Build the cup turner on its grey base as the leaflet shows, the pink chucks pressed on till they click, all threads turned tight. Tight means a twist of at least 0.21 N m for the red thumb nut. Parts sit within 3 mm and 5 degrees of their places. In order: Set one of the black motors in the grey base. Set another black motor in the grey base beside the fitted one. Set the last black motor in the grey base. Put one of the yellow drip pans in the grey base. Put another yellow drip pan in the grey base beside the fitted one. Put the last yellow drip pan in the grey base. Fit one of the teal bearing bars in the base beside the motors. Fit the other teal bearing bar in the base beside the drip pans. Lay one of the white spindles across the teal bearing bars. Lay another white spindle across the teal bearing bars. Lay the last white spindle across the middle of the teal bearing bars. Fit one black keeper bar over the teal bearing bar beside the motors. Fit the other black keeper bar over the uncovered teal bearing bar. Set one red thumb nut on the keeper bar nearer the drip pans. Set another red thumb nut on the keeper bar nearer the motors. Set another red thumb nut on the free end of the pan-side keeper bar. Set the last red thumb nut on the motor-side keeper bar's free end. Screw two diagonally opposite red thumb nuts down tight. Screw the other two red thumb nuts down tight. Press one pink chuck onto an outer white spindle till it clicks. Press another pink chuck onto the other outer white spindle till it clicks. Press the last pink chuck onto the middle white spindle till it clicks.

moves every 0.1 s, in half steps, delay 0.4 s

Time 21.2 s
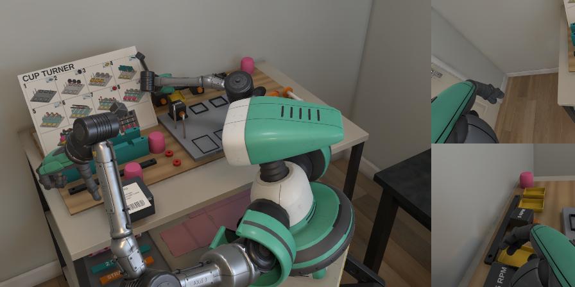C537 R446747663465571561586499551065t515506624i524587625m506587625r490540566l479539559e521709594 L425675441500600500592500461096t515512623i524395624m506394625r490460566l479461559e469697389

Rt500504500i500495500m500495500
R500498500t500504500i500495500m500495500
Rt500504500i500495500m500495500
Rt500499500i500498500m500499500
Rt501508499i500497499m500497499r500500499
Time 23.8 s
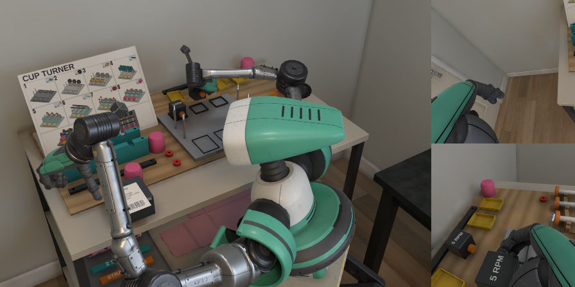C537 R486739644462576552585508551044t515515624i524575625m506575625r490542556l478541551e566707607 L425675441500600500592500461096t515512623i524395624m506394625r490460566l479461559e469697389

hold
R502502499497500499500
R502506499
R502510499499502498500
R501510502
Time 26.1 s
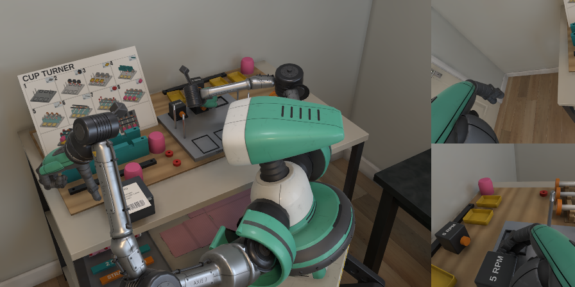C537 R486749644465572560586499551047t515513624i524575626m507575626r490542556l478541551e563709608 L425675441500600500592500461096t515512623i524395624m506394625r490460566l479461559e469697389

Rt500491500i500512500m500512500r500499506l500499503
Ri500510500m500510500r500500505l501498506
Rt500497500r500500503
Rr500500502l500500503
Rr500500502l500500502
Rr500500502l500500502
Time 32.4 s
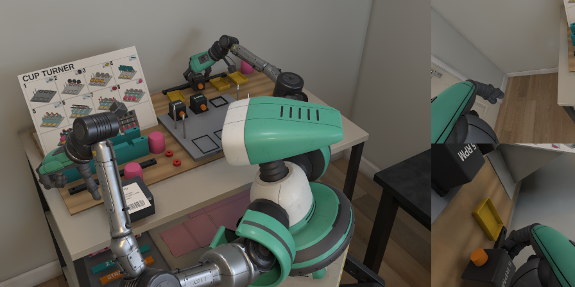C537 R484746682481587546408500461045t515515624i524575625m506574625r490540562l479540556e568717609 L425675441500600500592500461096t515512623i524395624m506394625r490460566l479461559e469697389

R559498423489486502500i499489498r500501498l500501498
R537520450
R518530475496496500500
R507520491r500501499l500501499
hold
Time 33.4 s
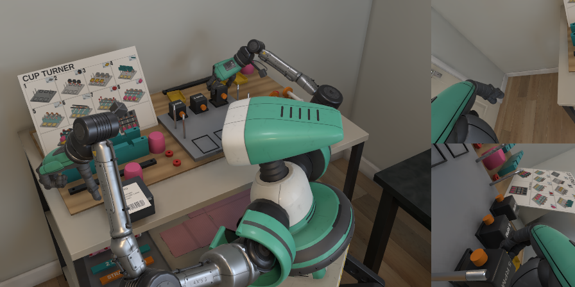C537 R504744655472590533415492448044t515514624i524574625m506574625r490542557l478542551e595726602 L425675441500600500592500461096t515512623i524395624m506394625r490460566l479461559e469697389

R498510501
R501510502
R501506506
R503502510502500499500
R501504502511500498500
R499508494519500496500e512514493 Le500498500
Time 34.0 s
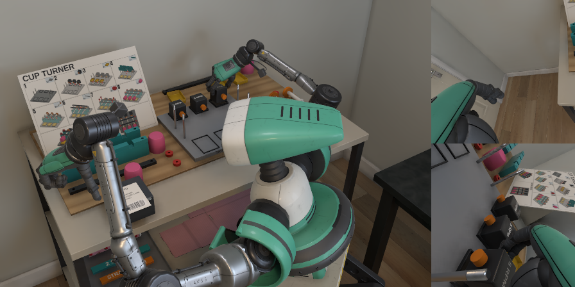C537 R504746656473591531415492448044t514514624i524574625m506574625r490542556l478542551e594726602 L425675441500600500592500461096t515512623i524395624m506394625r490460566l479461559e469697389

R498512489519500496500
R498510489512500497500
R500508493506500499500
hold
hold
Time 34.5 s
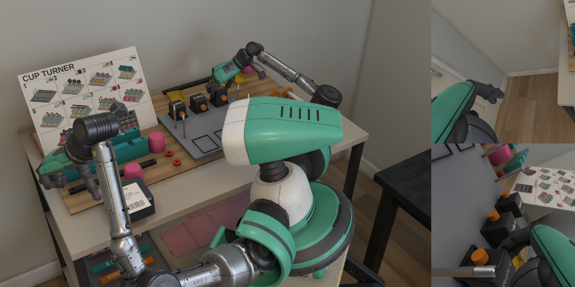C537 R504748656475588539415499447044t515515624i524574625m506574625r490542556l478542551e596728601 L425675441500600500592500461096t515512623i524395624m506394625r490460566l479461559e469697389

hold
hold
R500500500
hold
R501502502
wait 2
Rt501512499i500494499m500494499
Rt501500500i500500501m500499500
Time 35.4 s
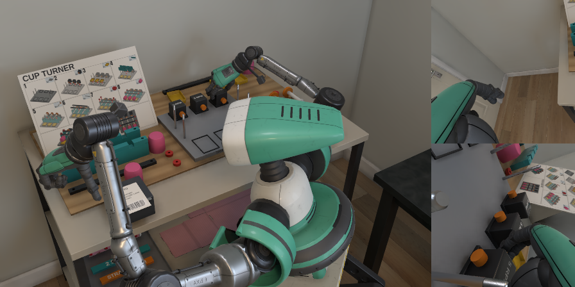C537 R504749655475587542415501447045t515514624i524575626m506574626r490542556l478542551e597728601 L425675440500600500592500461096t515512623i524395624m506394625r490460566l479461559e469697389

Rt500499500i500501500m500501500
Rt500499500i500502500m500502500
Rt500499500m500502500
Rt500498500i500503500m500503500
Rt500493500i500509500m500509500r500500503l501498502
Rt500489500i500514500m500514500r500499504l500499503
Rt500485500i500516500m500517500r501497505l500498506
Ri500513500m500513500r500499505l500499504
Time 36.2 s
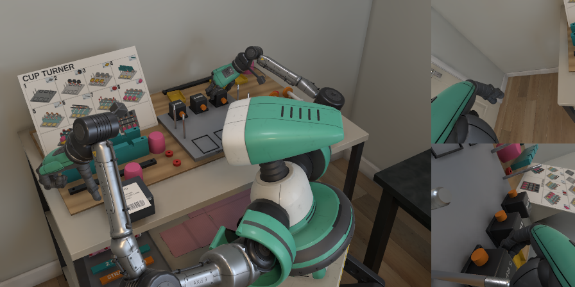C537 R504749655475588542415501447050t515512625i524577626m506577626r490542556l478542551e597728601 L425675441500600500592500461096t515512623i524395624m506394625r490460566l479461559e469697389

Ri500507499m500507499r500500504
Rm500505499r500501503l501500502
Rm500504499r500500502
R499498498r500500502l500500502
R499482498l500500501
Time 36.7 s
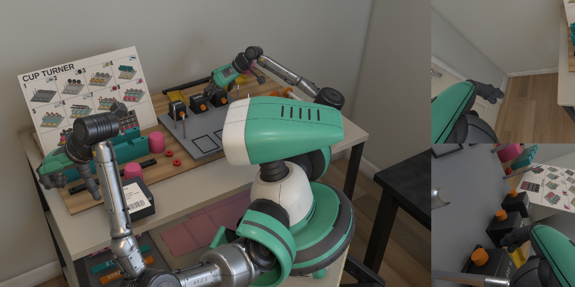C537 R504749655475588542415501447087t515495625i524598626m506596626r490540563l478539557e597728601 L425675441500600500592500460096t515512623i524395624m506394625r490460566l479461559e469697389

R499454498
R500426500m500502500
R500410500m500500501
R498408501510494497500m500499500
R494414501525482495500m500498500
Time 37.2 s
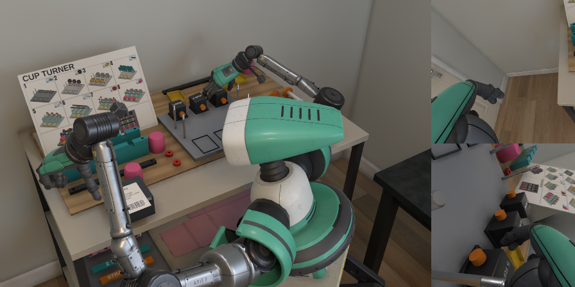C537 R504745655475588541415501447089t515495625i524598625m506600625r490540566l478539559e596728601 L425675441500600500592500461096t515512623i524395624m506394625r490460566l479461559e469697389

R487438501543468490500
R480472502562454486500
R477498504571446483500
R478508506572442480500
R479508508571440478500
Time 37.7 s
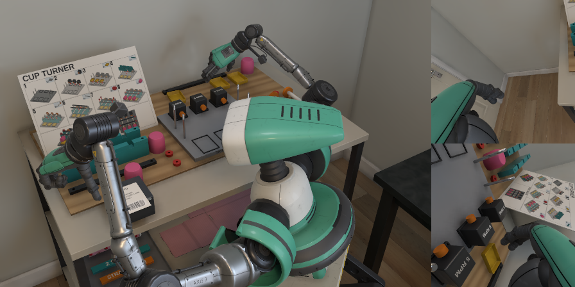C537 R502724656471579555425517436088t515495625i524598625m506599625r490540566l478539559e589722604 L425675441500600500592500461096t515512623i524395624m506394625r490460566l479461559e469697389

R479508508570438477500
R478508511568438473500
R478506511565438473500
R478506513564436471500
R478506513562436467500
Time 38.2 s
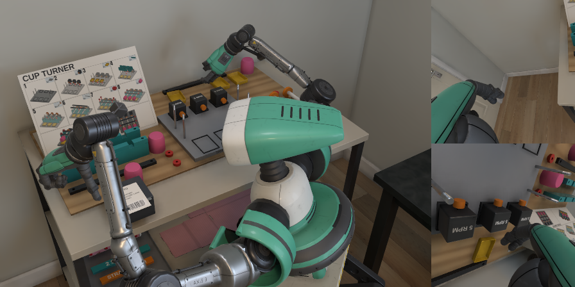C537 R495724658448545573469569435088t515495625i524598625m506599625r490540566l478539559e589722604 L425675441500600500592500461096t515512623i524395624m506394625r490460566l479461559e469697389

R479504515561434466500
R477502516560434464500
R477500516559434462500
R474498515557434459500
R474498515554434458500
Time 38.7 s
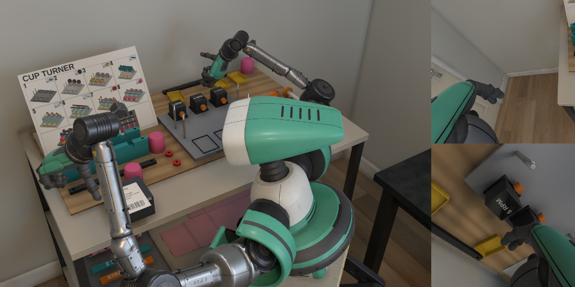C537 R489725661423528557514595473088t515495625i524598625m506599625r490540566l478539559e588722605 L425675441500600500592500461096t515512623i524395624m506394625r490460566l479461559e469697389

R473498516553434456500
R471498517552434455500e463482508
R470496516548434452500e460476508 Le503496498
R469494514547432451500e454474504
R469494514545432450500e449476505
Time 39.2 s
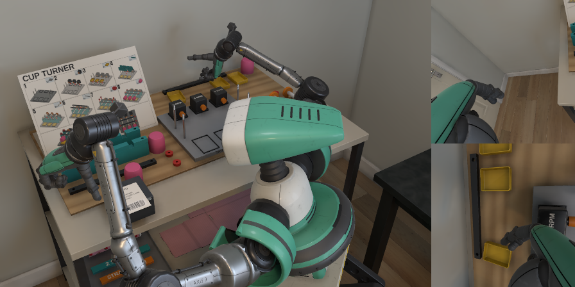C537 R481726664411541518545579543088t515495625i524598625m506599625r490540566l478539559e582720607 L425675441500600500592500461096t515512623i524395624m506394625r490460566l479461559e469697389

R464496514544432448500e445474502
R465496512543434447500
R464496510540432446500
R464496510537432445500
R461498509536432443500
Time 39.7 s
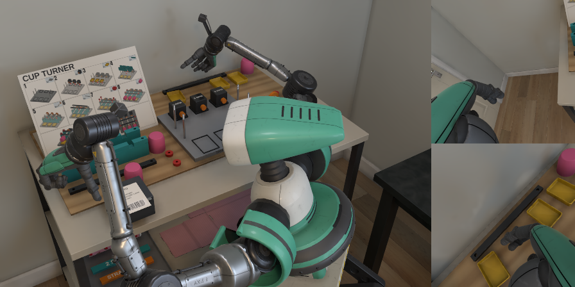C537 R474726667434575493529534589088t515495625i524598625m506599625r490540566l478539559e570714608 L425675441500600500592500461096t515512623i524395624m506394625r490460566l479461559e469696389

R463500508535432442500
R466518506531440446500
R474548504523452456500
R483576503516468472500
R492592502506484487500
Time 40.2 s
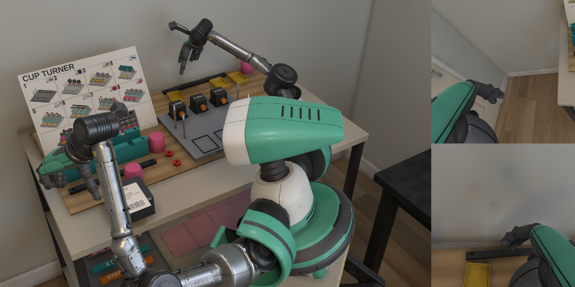C537 R467726670483598495480502598088t515495625i524598625m506599625r490540566l478539559e552707606 L425675441500600500592500461096t515512623i524395624m506394625r490460566l479461559e469696389

R500592500
R502580499
R502554499
R502526499
hold
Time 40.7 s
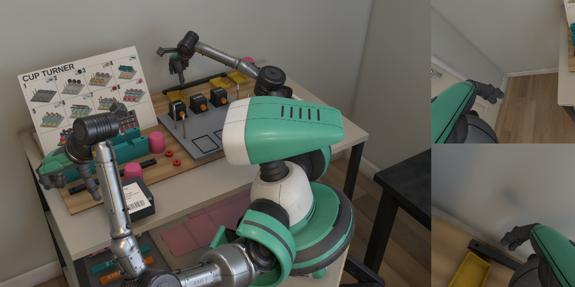C537 R465744670501600501461499592088t515495625i524598625m506599625r490540566l478539559e548712607 L425675441500600500592500461096t515512623i524395624m506394625r490460566l479461559e469696389

R500498500
hold
R500502500
R500518500503502501500
R500536500e508506502
R500542500e504506502
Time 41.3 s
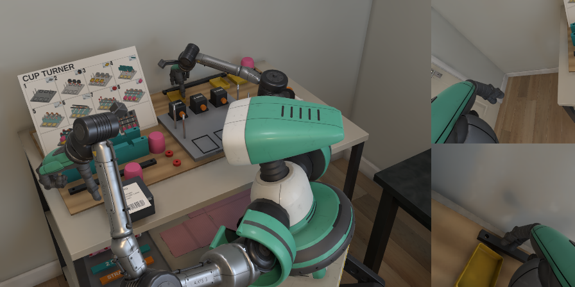C537 R465752670500600501461499592088t515495625i524598625m506599625r490540566l478539559e550714607 L425675441500600500592500461096t515512623i524395624m506394625r490460566l479461559e469696389

R500534500
R502518499
hold
hold
hold
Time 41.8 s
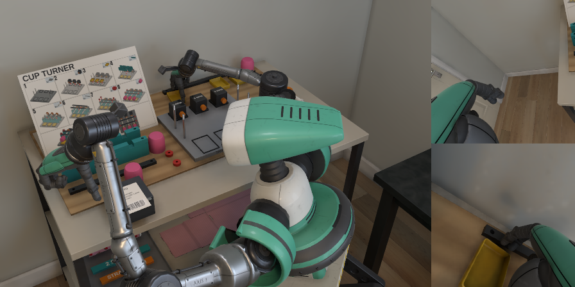C537 R464759670500600502462498593088t515495625i524598625m506599625r490540566l478539559e551715608 L425675441500600500592500461096t515512623i524395624m506394625r490460566l479461559e469696389

hold
hold
R500498500
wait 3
Rt500505500i500494500m500495500
hold
Ri500494500m500495500
Rt500504500i500494500m500495500
Rt500499500i500498500m500495500
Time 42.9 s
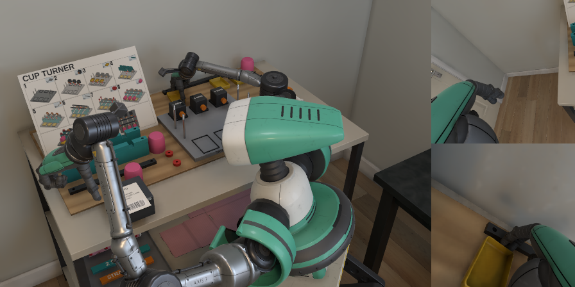C537 R465760670500600503462498593086t515496625i524597625m506597625r490540566l478539559e551716608 L425675441500600500592500461096t515512623i524395624m506394625r490460566l479461559e469696389

Rm500495500
Rt500505501i499497501m500499500
Rt500512501i499494501m500499500r500500498l501500499
Rt501516501i499493501m500497500r500500497l501500497
Rt501513501i500493500m500495500r500500497
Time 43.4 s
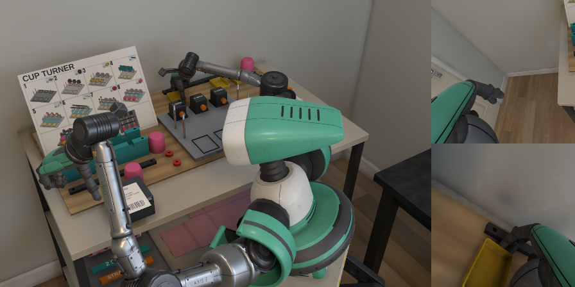C537 R465760670500600503462498593078t515497624i524591625m506590625r490540566l478539559e551716608 L425675441500600500592500461096t515512623i524395624m506394625r490460566l479461559e469696389

Rr500500497l501500497
Rr500500497
Rr500500497l500500498
hold
Rr500501497l500500498
hold
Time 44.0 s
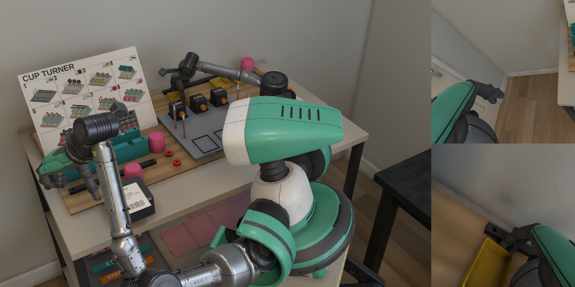C537 R465760670500600503462498593075t515500625i524590625m506591625r490540562l479539556e551716608 L425675441500600500592500461096t515512623i524395624m506394625r490460566l479461559e469696389

hold
R499468498r499501498l500501499
R499434498
R499406498
R503400498r500501499l500501499
R506396487495506503500
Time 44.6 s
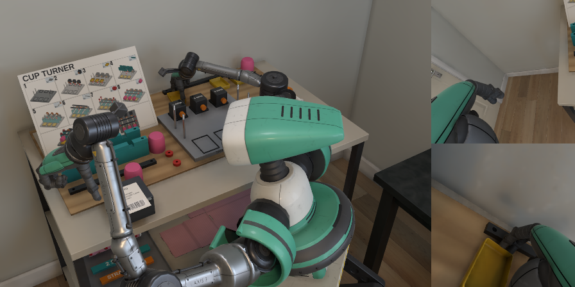C537 R465758670500600502462498593075t515500625i524590625m506591625r490541557l479540552e551715608 L425675441500600500592500461096t515512623i524395624m506394625r490460566l479461559e469696389

R513402471489514509500
R528434439477528521500
R545470408466542529500
R557496389457554533500
R557502382451558532500
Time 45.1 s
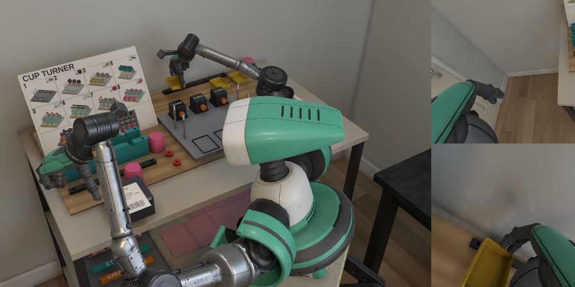C537 R465736669498600500465499594075t515500625i524590625m506591625r490542556l478541551e549708606 L425675441500600500592500461096t515512623i524395624m506394625r490460566l479461559e469696389

R555506378448564526500
R554508377448568522500
R553510375446572519500
R551510376444578515500
R547510383443582511500
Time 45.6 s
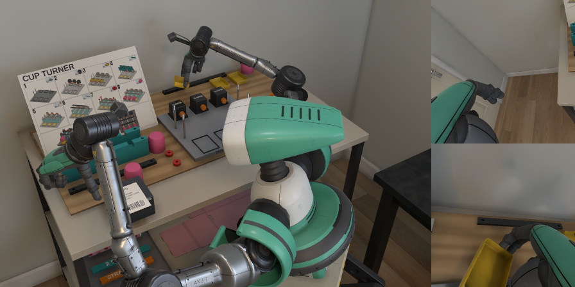C537 R475730643468592477501525597075t515500625i524590625m506591625r490542556l478541551e569713608 L425675441500600500592500461096t515512623i524395624m506394625r490460566l479461559e469696389

R542510391443584506500
R533508403446584500500
R527508414446586492500
R519506426450586483500
R510504436452584475500e473482502
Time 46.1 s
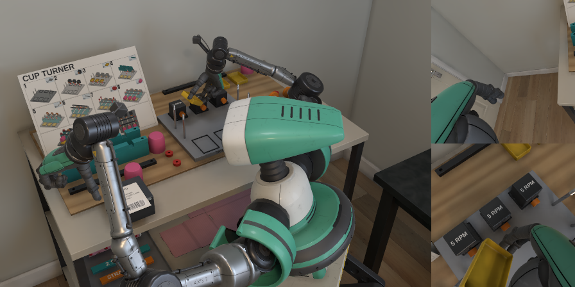C537 R487732610434570474552568551075t515500625i524590625m506591625r490542556l478541551e581718607 L425675441500600500592500461096t515512623i524395624m506394625r490460566l479461559e469696389

R503502447457582463500e456472505
R497500455462582455500e444466503
R491502466467578445500e429462503
R486500473475572438500
R483502480481566430500
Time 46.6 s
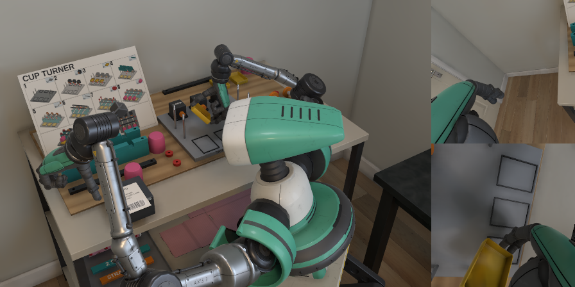C537 R491732595431572494572567481075t515500625i524590625m506591625r490542556l478541551e577716607 L425675441500600500592500461096t515512623i524395624m506394625r490460566l479461559e470696389

R483512483487560428500e412468490
R486542488493544441500e437484491
R489572493498528462500e466506497
R496584498499514482500e486520504
R500574500e499522505
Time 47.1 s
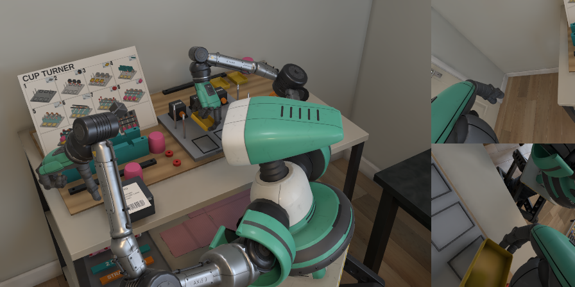C537 R490734588479598507563519425075t515500625i524590625m506591625r490542556l478541551e557707607 L425675441500600500592500461096t515512623i524395624m506394625r490460566l479461559e469696389

R503542501
R502518499
hold
hold
hold
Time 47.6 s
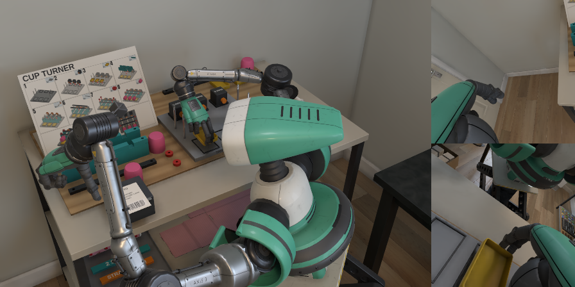C537 R490751587504600506551503414075t515500625i524590625m506591625r490542556l478541551e553710607 L425675441500600500592500460096t515512623i524395624m506394625r490460566l479461559e469696389

R500502500
R499504498
R501508497501500497500
R501508497
R499506494
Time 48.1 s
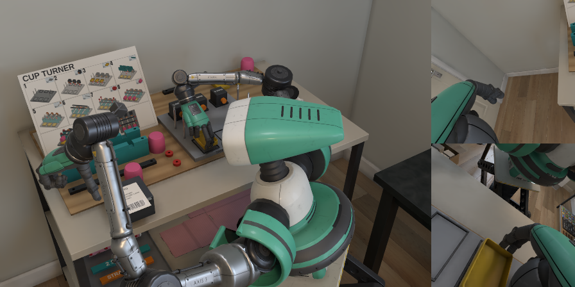C537 R489752586504600506551503414075t515500625i524590625m506591625r490542556l478541551e553710607 L425675441500600500592500461096t515512623i524395624m506394625r490460566l479461559e469696389

R498502489498500501500
R499502491493500504500
R500504500488502507500
R503506505487502505500
R503506505490500503500t499513500
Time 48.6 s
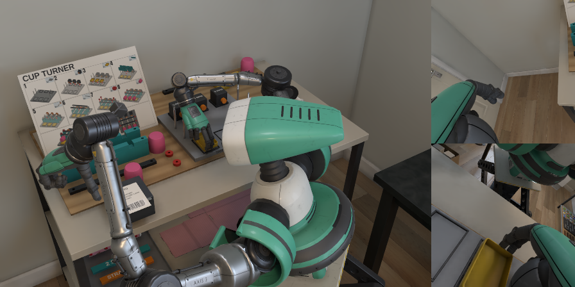C537 R489754585505600506551503414075t516499625i524590625m506590625r490542556l478541551e553710607 L425675441500600500592500461096t515512623i524395624m506394625r490460566l479461559e469696389

hold
hold
hold
hold
Rt500506501i500497500m500498500
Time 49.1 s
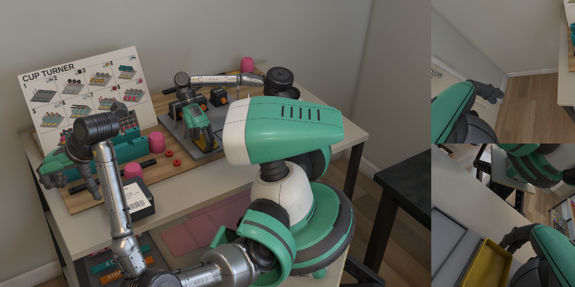C537 R489755585501600498551498414075t515500624i524590625m506590625r490542556l478541551e555712608 L425675441500600500592500461096t515512623i524395624m506394625r490460566l479461559e469696389

Rt501500500i500499500m500499500
Rt500499500i500501500m500501500
Rt500499500i500502500m500502500
Rt500498500i500503500m500503500
Rt500498500i500503500m500503500
Rt500493500i500509500m500509500r500500503l500500502
Rt500495500r500499504l500499503
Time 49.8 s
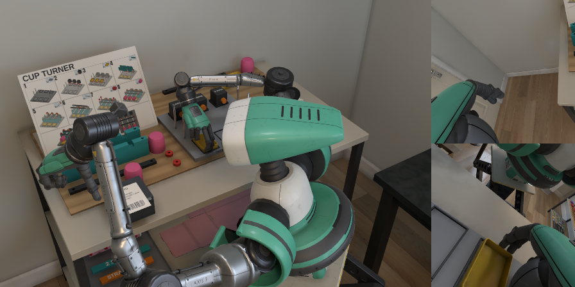C537 R489755585501600498551498414079t515497624i524591625m506592625r490542556l478541551e555712608 L425675441500600500592500461096t515512623i524395624m506394625r490460566l479461559e469696389

Rt500498500r500497504l501498506
Ri499501500r500499505
Rr500499505l500500503
Rr500500504l500500502
R500484500l500500502
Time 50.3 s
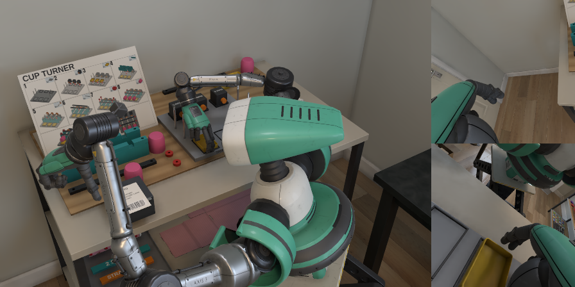C537 R489755585501600498551498414095t515491624i524601625m507601626r490541560l478540555e555712608 L425675441500600500592500461096t515512623i524395624m506394625r490460566l479461559e469696389

R501456502
R500428500r500500501
R502410499
R501404502e490454487
R500402504501498502500e498426478
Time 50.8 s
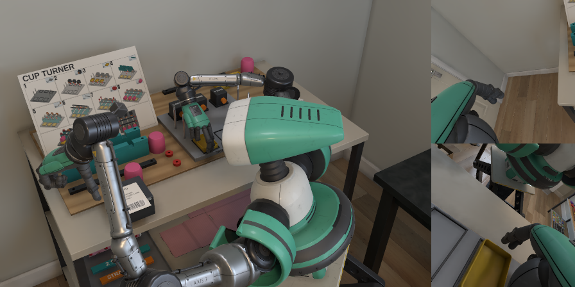C537 R489749586501600498551498414094t515492624i524602625m507601626r490540565l478539559e555711608 L425675441500600500592500461096t515512623i524395624m506394625r490460566l479461559e469696389

R502416527507494515500e513420476
R505440562513490534500e537454487
R507470594520484549500e558496503
R508494614525480557500e563534516
R508506621531476559500e562550519
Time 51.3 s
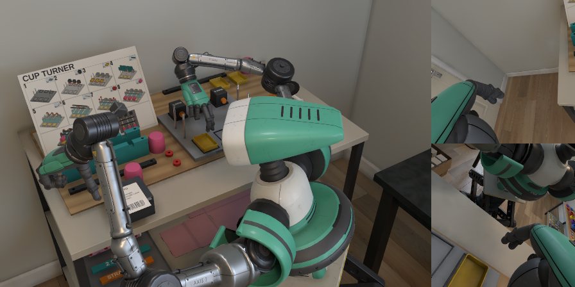C537 R489727589495600501553504415094t515492624i523602625m507601625r490540566l478539559e554698604 L425675440500600500592500461096t515512623i524395624m506394625r490460566l479461559e469696389

R507512624536474556500
R508512621541472550500
R508512621546470545500
R509512623550466537500
R511514627555466530500
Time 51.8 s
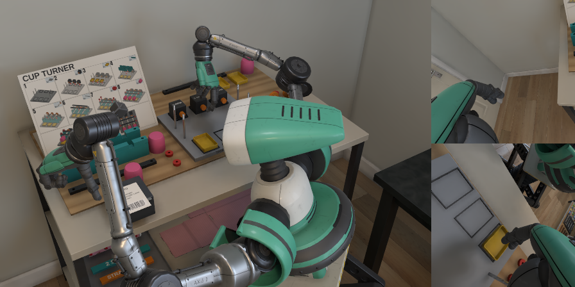C537 R489725615452586516556544430095t515492624i523602625m507601625r490540566l478539559e569704606 L425675441500600500592500461096t515512623i524395624m506394625r490460566l479461559e469696389

R512512626559464521500
R514512625563464509500
R516512623565462491500
R520512623564462475500
R528510616559462455500
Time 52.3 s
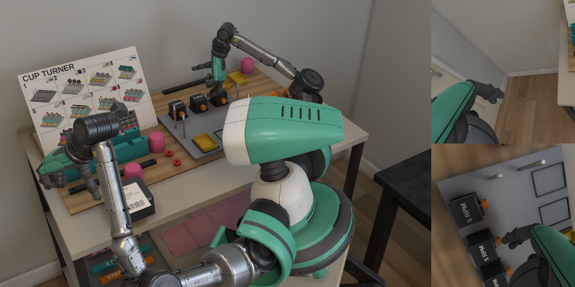C537 R490727650422556527552583480095t515492624i523602625m507601625r490540566l478539559e580715607 L425675441500600500592500461096t515512623i524395624m506394625r490460566l479461559e469696389

R532508604551466437500
R533506590535470423500
R533508574519474414500
R531510559502480415500
R527514545490484422500
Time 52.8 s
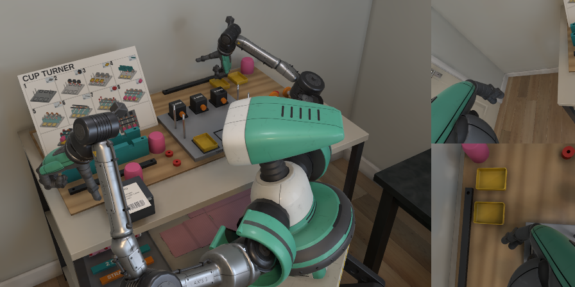C537 R497730678433568530573557537095t515492624i523602625m507601625r490540566l478539559e577714607 L425675441500600500592500461096t515512623i524395624m506394625r490460566l479461559e469696389

R523520535485488432500
R519546524486492450500
R511574514492496467500
R507584508497498483500
R504572502499500494500
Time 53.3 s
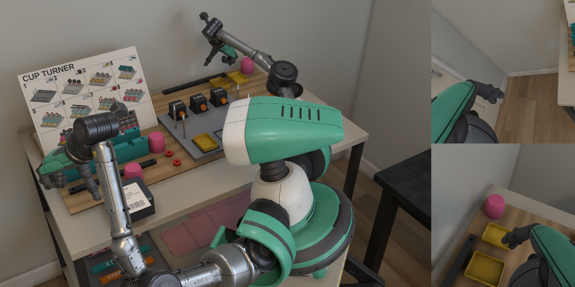C537 R506734690479596520586508550095t515492624i523602625m507601625r490540566l478539559e551705605 L425675441500600500592500461096t515512623i524395624m506394625r490460566l479461559e469696389

R502544499
R499518498
hold
hold
hold
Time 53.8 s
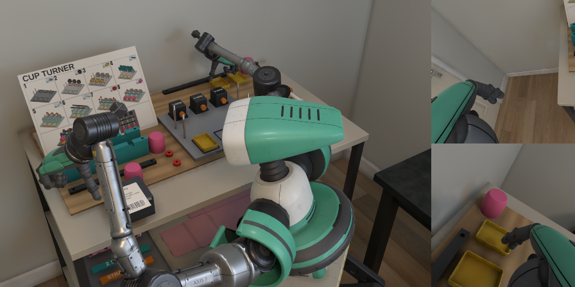C537 R509750692494599516586497551095t515492624i523602625m507601625r490540566l478539559e545711606 L425675441500600500592500461096t515512623i524395624m506394625r490460566l479461559e469696389

Rt500506500i500494500m500495500
Rt500511500i500489500m500490500
Rt500503501i500499500m500499500
Rt500507501i500497501m500497500r500500498l501500499
Rt499502500i500496500m500496500r500501500l501500500
Rt500500499i500497500m500496500r500500501
